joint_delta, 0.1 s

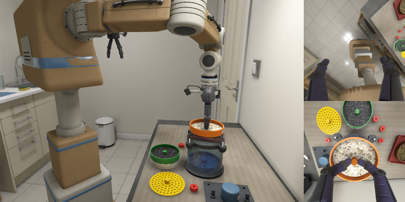R joints 91 69 -106 91 -74 0 77, 345 -499 198, 1 1 -100, 82 57 1, 12, tips 0 -15 146, 0 14 146. L joints 128 13 -95 105 -83 36 -88, 327 117 444, 0 0 -100, 0 -100 0, 126, tips 0 75 146, 0 -74 147. Torso joints 670. Base. Camera -247 -875 467, 63 73 -25, 76 -65 -2

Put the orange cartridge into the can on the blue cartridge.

R477494496490524495496488t500510495i500484493 B500500500
